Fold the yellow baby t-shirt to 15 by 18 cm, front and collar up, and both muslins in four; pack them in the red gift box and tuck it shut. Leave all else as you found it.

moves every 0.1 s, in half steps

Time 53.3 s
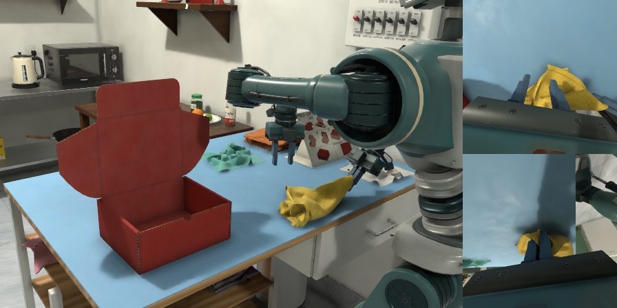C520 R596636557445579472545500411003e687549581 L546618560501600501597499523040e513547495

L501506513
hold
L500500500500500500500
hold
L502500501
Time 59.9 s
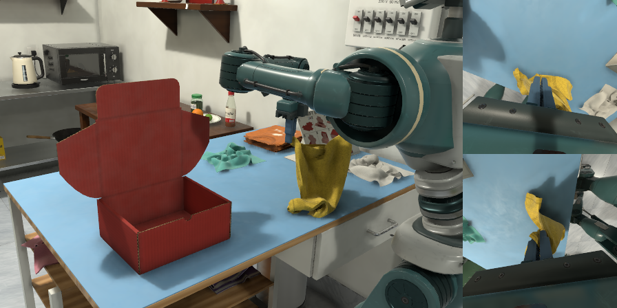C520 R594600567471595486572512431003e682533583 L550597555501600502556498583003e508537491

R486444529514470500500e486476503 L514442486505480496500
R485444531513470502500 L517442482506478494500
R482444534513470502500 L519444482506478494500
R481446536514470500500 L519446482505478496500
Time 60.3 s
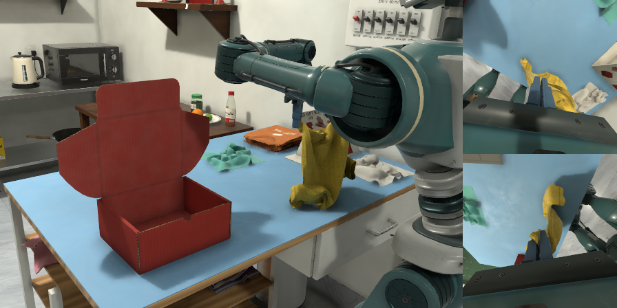C520 R590588574473596490585519451003e680529583 L554584551504600507542492590003e506531487

R480446537514470500500 L519450482505478496500
R480448537514470500500 L522452481506480494500e496470488
R481452536513470502500 L522454481506480494500
R481456533513468502500 L521458483506478494500
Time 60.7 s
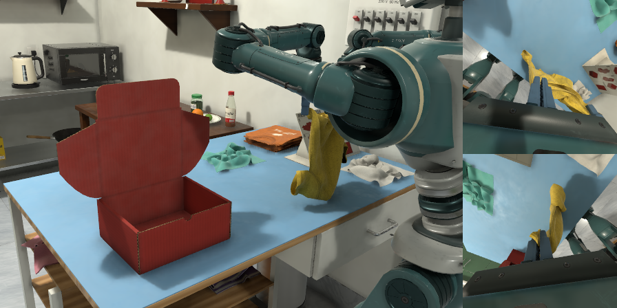C520 R586578581474596493593523472003e675524584 L558575547505599512528487595003e505525484

R481458533516470501500 L520460484506478494500
R481462528516470501500 L519462486504480493500
R482466524514470500500 L518466488504482493500
R481470521513470499500 L522468493504484493500
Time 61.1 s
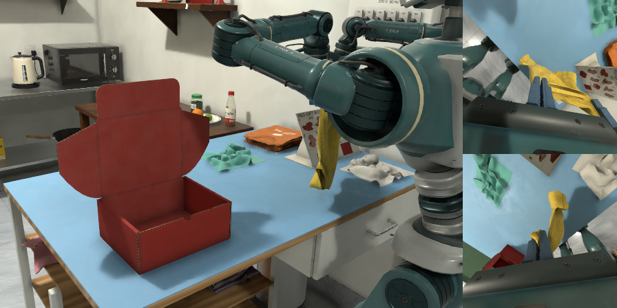C520 R581568588475597498597525500003e670521585 L563565544508598517511482598003e504521482

R480472520513470499500e474480500 L527470496503486492500
R477470516514468497500 L532472499501486491500
R475472512514468497500 L536472504503486492500
R472474510513470499500 L539472509503486492500
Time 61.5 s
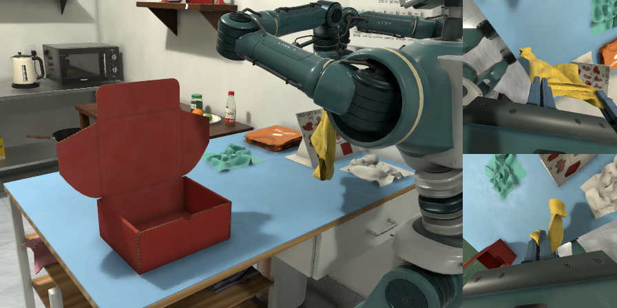C520 R576562592477597502594522526003e664518585 L570559544512597520499480598003e507517484

R470474509513470499500 L543474512503486492500
R468476508514470497500 L546476514503486492500
R466478504513470499500 L548476515504486491500e529480522
R466480501513470499500 L550480519504486491500e530478520
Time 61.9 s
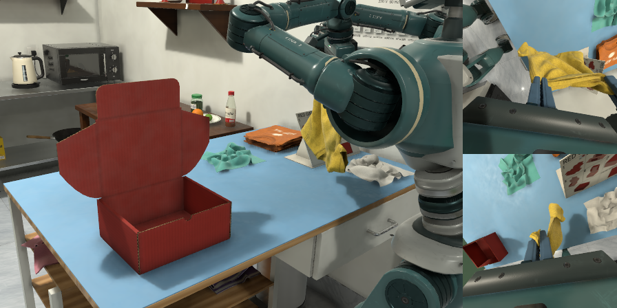C520 R569557593477597506585517549003e656515585 L580553547515596524486478597003e512513488

R464482500513468499500 L552482523503486492500e534482525
R462484499513468499500 L554484524504486493500
R463486497513470499500 L554484524506486492500
R472490496511476498500 L544488520503490492500
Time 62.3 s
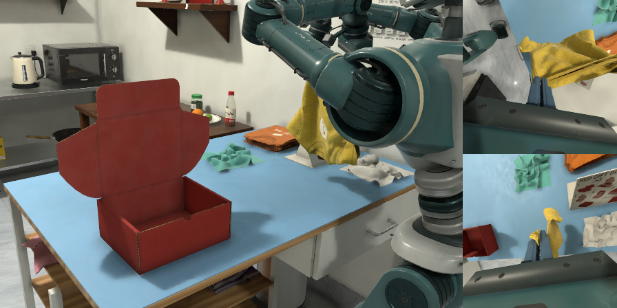C520 R561553592477597509572510569003e648513584 L592550553518594528475477594003e520510494

R479494496508484498500 L532494514502494494500
R488498499504492501500 L517498507502496497500
hold
L502500501
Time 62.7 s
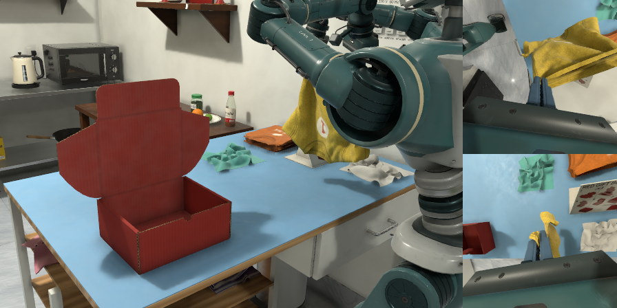C520 R559553592477597511568508573003e645512584 L595549554519594529472477593003e523509496

L500500500
hold
hold
hold
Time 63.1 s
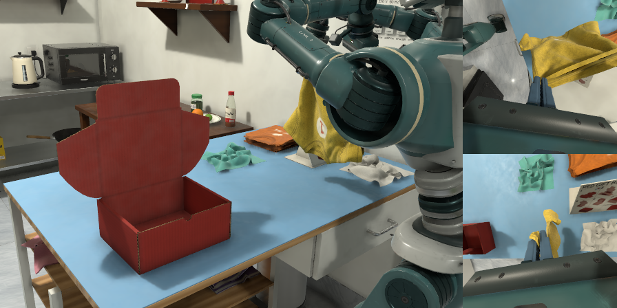C520 R559553592477597511568508573003e645512584 L595549554519594529472477593003e523509496

hold
hold
hold
hold
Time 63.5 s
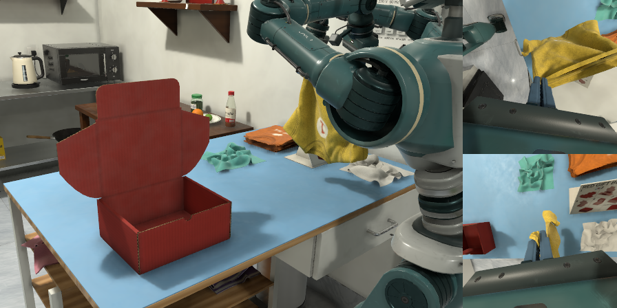C520 R559553592477597511568508573003e645512584 L595549554519594529472477593003e523509496

hold
hold
hold
hold
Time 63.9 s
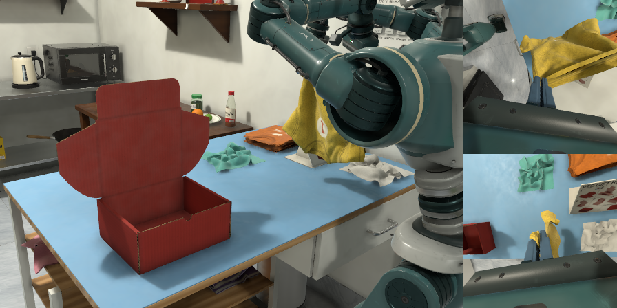C520 R559553592477597511568508573003e645512584 L595549554519594529472477593003e523509496

hold
hold
hold
hold
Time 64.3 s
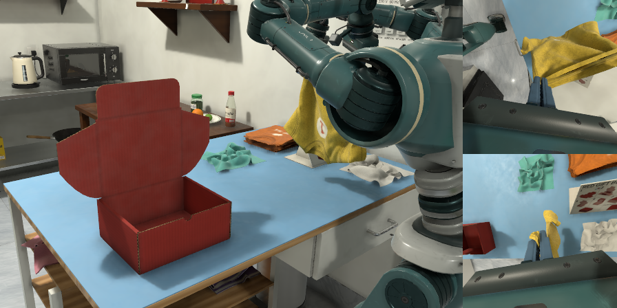C520 R559553592477597511568508573003e645512584 L595549554519594529472477593003e523509496

hold
hold
hold
hold
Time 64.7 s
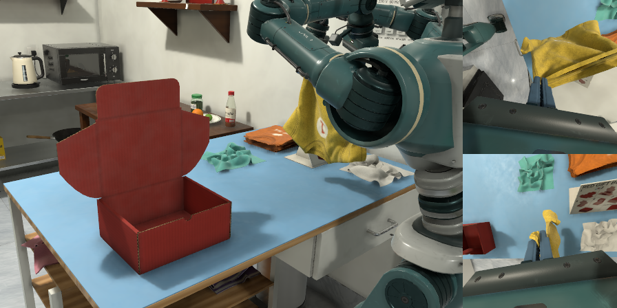C520 R559553592477597511568508573003e645512584 L595549554519594529472477593003e523509496

hold
hold
hold
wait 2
R511510509 L511510509
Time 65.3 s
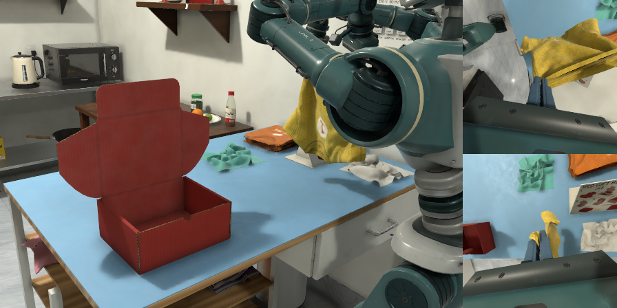C520 R559553592477597511568508573003e645512584 L595549554519594529472477593003e523509496

R520524520 L522524522
R529540529 L531538530
R532550531 L532546531497502501500
R522554522499498502500 L522552522
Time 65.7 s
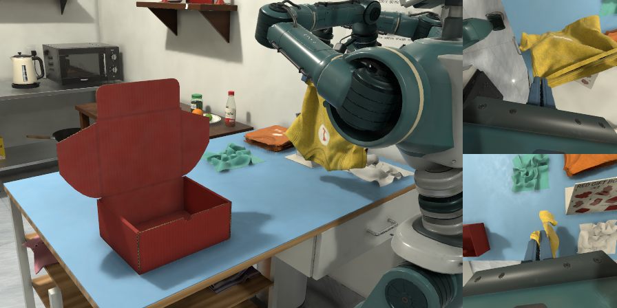C520 R565561598476597511568509573003e652517585 L601557560518594528473478594003e529513502

R509554508 L509554508499500502500
R493554496500498500500 L493558496496500502500
R483556486499498502500e486514503 L483560486493500503500e488518499
R474558481497498501500 L474560478492500504500
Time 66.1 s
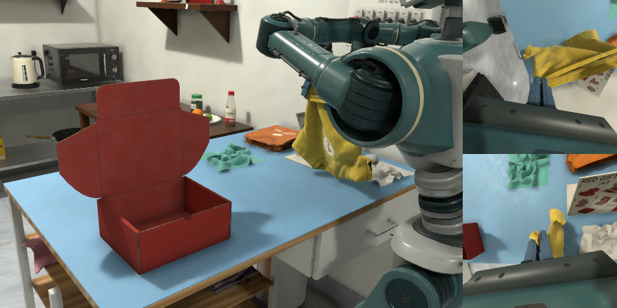C520 R565573597476597509567510574003e652522587 L600570560517595525473480594003e529518503

R469556475 L468560472492500504500
R466556472499498502500 L464560471492500504500
R462556470499496502500 L462560470492500504500
R462554470 L463558468492500504500
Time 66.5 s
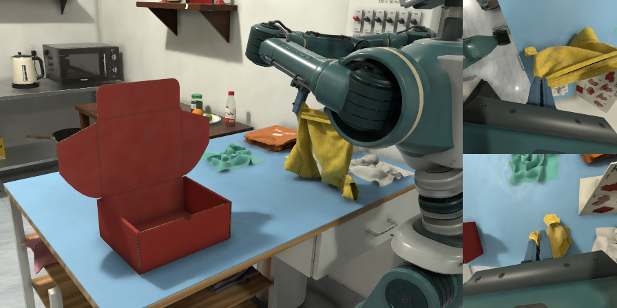C520 R557586591475597507565511575003e645526587 L593583553513597520474484595003e522523501

R464554471499498502500 L462558470493500503500
R466552472498498503500 L464556471495500504500
R466552475498496503500 L466554472e475516483
R466552472 L467554471496500502500e474514481
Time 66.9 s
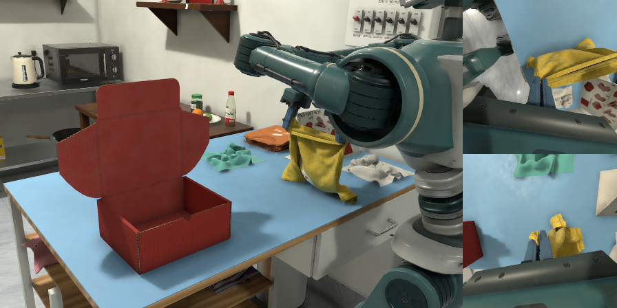C520 R550596586474596506564513576003e637532587 L585594548511598517474487596003e516528497

R464550471501498503500 L467552471
R464550471502498504500e461520491 L464552471497500501500
R462550470502498504500 L462550470496500502500
R462548470499498504500 L463550468
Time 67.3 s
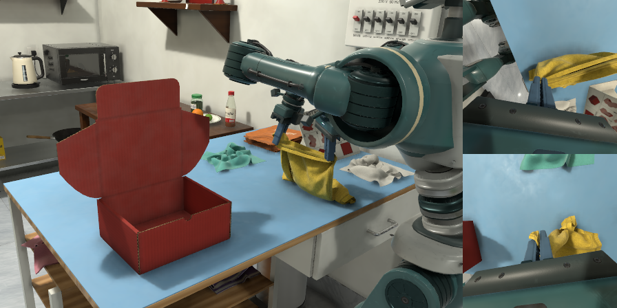C520 R541609579472596506562513577003e628537585 L576608540509599514474489596003e510533493

R462548470498496503500 L463550468497500501500
R461546469501496503500 L461550469496500502500
R459546468501498503500 L460548466496500502500
R459544468501498503500 L460546466
